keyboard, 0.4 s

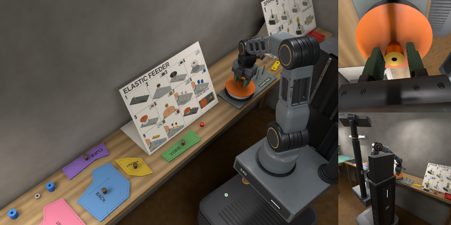R 330 1020 1080, 0 100 -1, 74 0 -67, 40. Base. Camera 1906, 0 75 66, 100 0 0

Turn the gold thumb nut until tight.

> r1 q47
